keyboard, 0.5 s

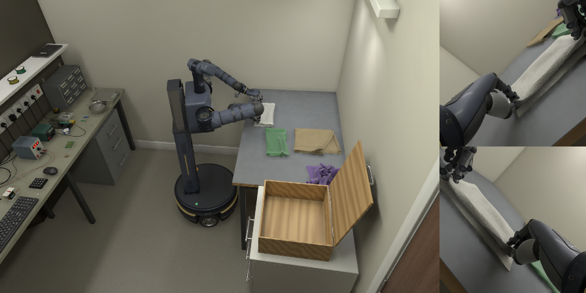R 184 1482 1926, 46 88 -9, 88 -44 18, 0, tips 16 37 124, 22 52 126, 2 48 126, -12 47 121, -27 48 109. L 218 1482 2149, 46 88 -9, -81 46 36, 0, tips 17 -37 124, 22 -51 126, 8 -52 126, -12 -47 122, -27 -49 109. Base. Camera 1517, -4 67 74, 100 7 0

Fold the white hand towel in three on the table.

R> a9 f3 s2 L> a9 f3 s2
